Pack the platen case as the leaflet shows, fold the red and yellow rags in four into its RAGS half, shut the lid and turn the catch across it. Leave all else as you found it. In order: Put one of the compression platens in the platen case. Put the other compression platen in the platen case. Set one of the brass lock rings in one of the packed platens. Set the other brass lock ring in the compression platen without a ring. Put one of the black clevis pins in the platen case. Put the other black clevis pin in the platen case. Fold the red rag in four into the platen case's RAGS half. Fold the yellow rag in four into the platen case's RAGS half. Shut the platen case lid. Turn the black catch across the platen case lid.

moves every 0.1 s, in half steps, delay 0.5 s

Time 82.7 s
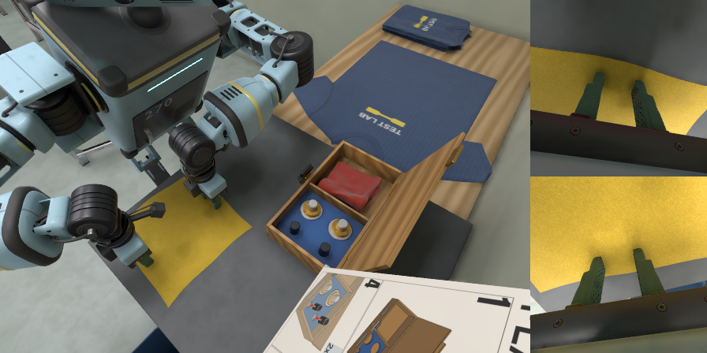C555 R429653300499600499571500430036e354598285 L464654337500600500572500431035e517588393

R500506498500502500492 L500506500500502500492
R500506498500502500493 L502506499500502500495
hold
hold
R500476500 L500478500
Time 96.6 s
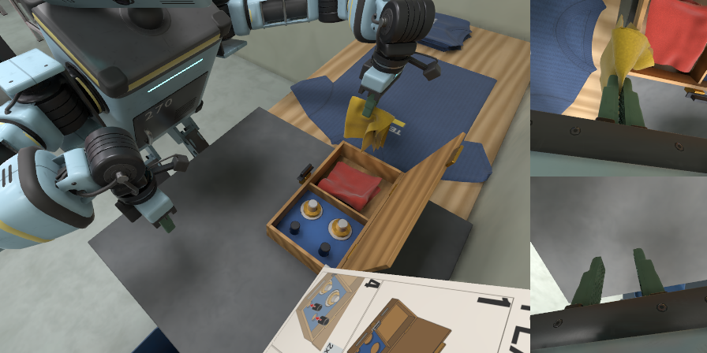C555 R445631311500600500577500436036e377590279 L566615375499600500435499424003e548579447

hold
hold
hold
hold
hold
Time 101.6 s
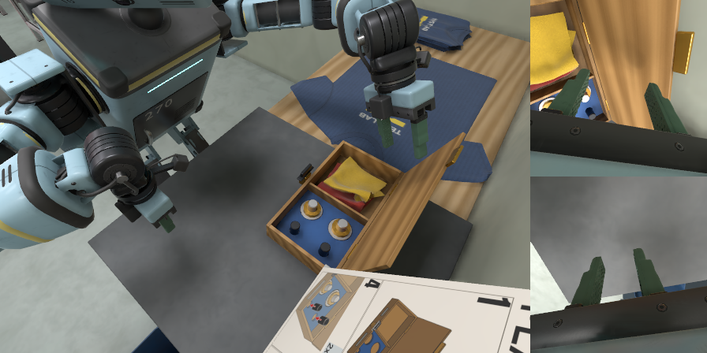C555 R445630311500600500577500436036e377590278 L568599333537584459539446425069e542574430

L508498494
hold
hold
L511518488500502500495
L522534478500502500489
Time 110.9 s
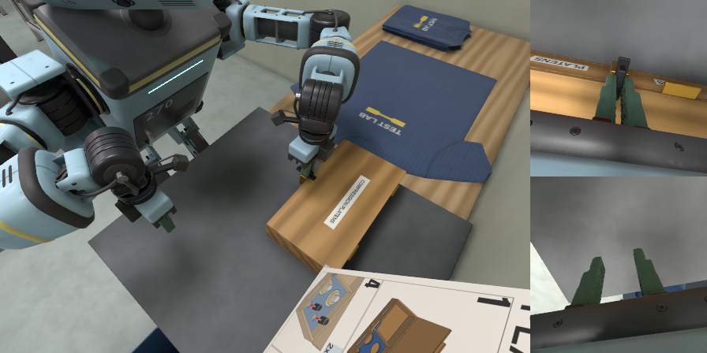C555 R445630311500600500577500436036e377590278 L525635346500600500564500576008e541588422

hold
L500496502
L498470501
L496440501500500500509
L488418507
L480410516500500500507
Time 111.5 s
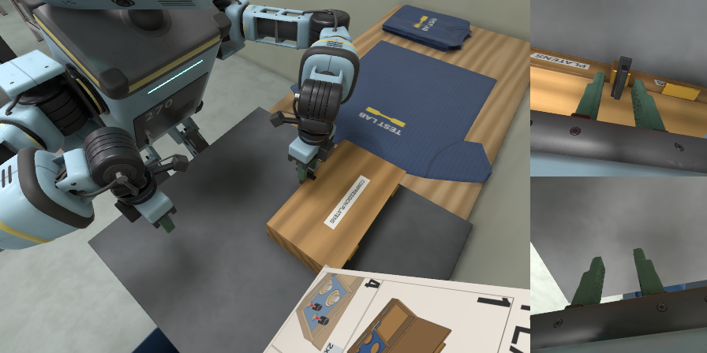C555 R445631311500600500577500436036e377590278 L525635346500600500564500577035e541588422

L477418519e493440513
L482438516e491440512
L489466510
hold
hold
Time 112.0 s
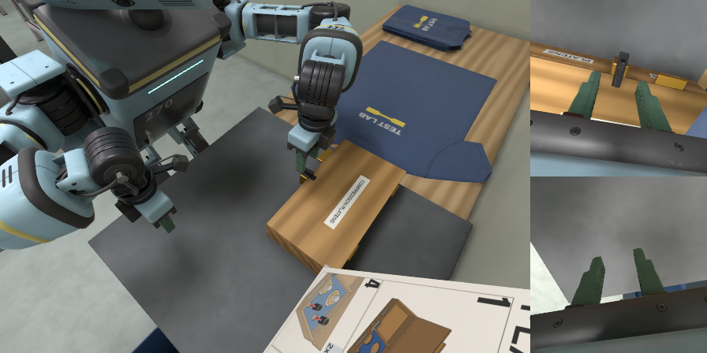C555 R445631311500600500577500436036e377590278 L524624347500600500563500577044e540583422

hold
hold
hold
hold
hold
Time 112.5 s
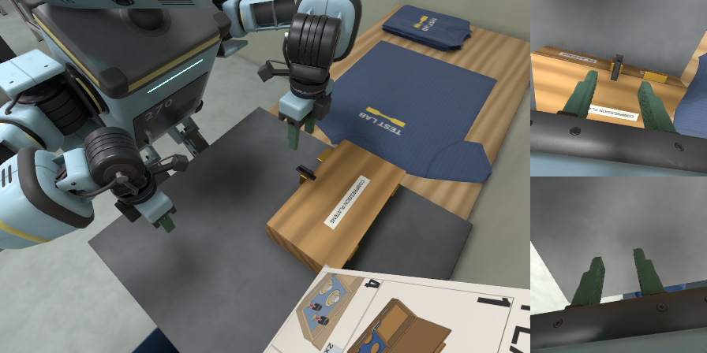C555 R445631311500600500577500436036e377590278 L520610350500600500563500577050e539572424

hold
hold
hold
hold
hold
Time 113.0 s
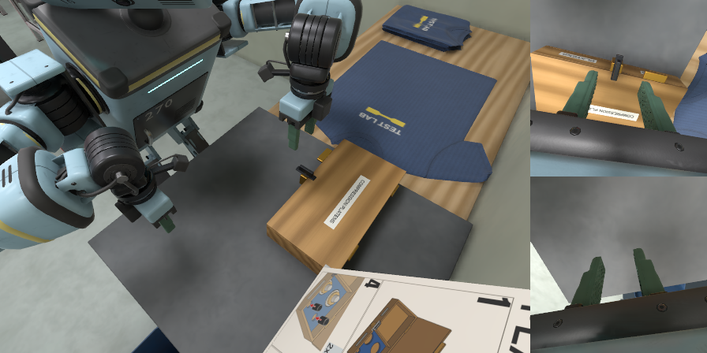C555 R445631311500600500577500436036e377590278 L520610350500600500563500577050e539572424

hold
hold
hold
hold
hold
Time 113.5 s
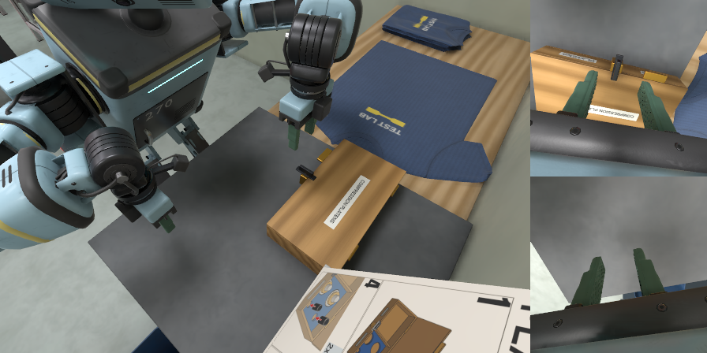C555 R445631311500600500577500436036e377590278 L520610350500600500563500577050e539572424

done
